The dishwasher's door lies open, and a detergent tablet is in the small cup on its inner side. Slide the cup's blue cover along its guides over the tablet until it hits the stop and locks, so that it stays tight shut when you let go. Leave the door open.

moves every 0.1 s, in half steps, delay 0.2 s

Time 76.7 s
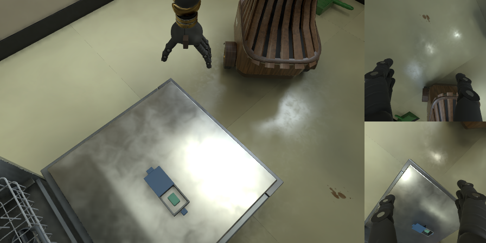C563 R501651387500600500600500494126t500425645i523574647m500574647r477574647e479592470 L658651351500600500400500506126t500576645i523426647m500426647r477426647e663622431

hold
R495498484497504500500
R487498460492512496500
R478496436486520495500
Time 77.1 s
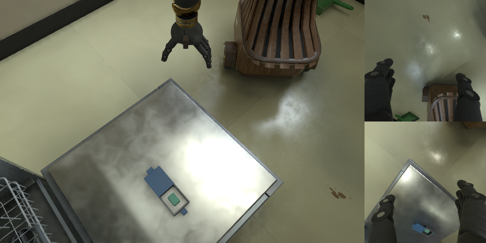C563 R501651387500600500600500493126t500425645i523574647m500574647r477574647e479592470 L658651351500600500400500506126t500576645i523426647m500426647r477426647e664622432

R473494415484524495500
R470494405482528493500
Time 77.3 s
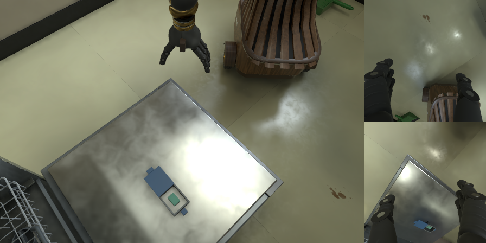C563 R499651381502600496599498487126t500425645i523574647m500574647r477574647e480593468 L658651351500600500400500506126t500576645i523426647m500426647r477426647e663622431

R468494403480530493500
R468494403478528494500
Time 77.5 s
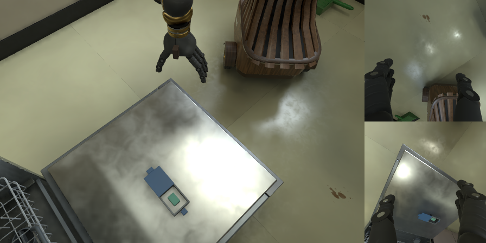C563 R496650371503599490597495478126t500425645i523574647m500574647r477574647e481595463 L658651351500600500400500506126t500576645i523426647m500426647r477426647e663622431

R468494403478528494500
R470494402480528493500
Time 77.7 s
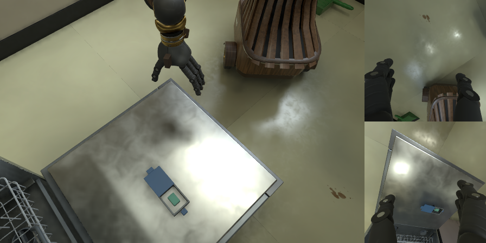C563 R493650360504598482594490468126t500425645i523574647m500574647r477574647e484598457 L658651351500600500400500506126t500576645i523426647m500426647r477426647e664622432

R468494403480528493500
R468494403480530493500
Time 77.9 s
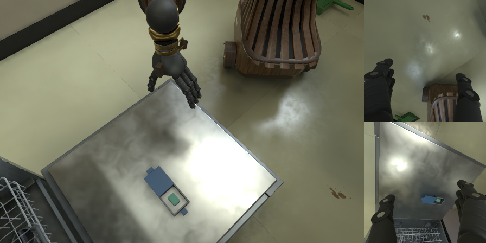C563 R489649349505596474590484459126t500425645i523574647m500574647r477574647e486600451 L658651351500600500400500506126t500576645i523426647m500426647r477426647e663622432

R468494403479530496500
R470496402479528496500
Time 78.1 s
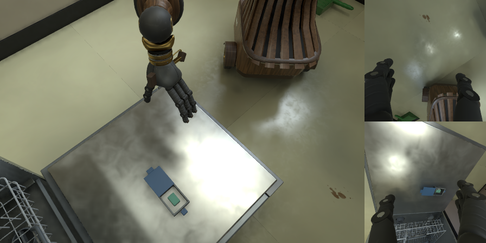C563 R486648338505594467584478451126t500425645i523574647m500574647r477574647e489602444 L658651351500600500400500506126t500576645i523426647m500426647r477426647e663622432

R470496402478528494500
R468494403480530493500
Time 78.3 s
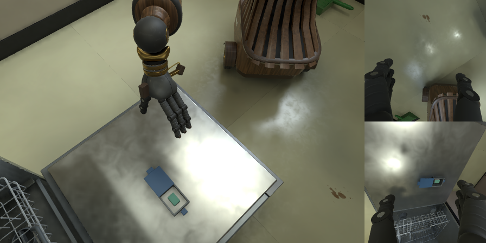C563 R483648327502591459578473443126t500425645i523574647m500574647r477574647e493603437 L658651351500600500400500506126t500576645i523426647m500426647r477426647e663622432

R468494403481530495500
R475494418482524496500
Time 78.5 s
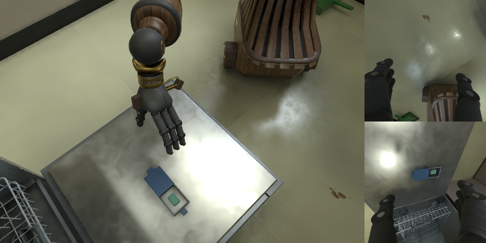C563 R479648316500588452570466438126t500425645i523574647m500574647r477574647e496603429 L658651351500600500400500506126t500576645i523426647m500426647r477426647e663622432

R482496443486518498500
R488498469492510499500
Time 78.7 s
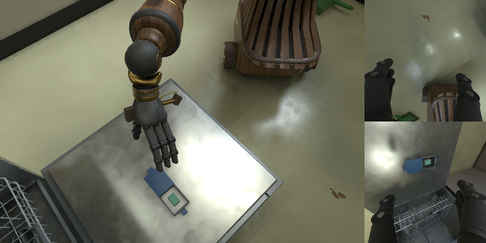C563 R476647305497585447563460433126t500425645i523574647m500574647r477574647e500602420 L658651351500600500400500506126t500576645i523426647m500426647r477426647e663622432

hold
hold
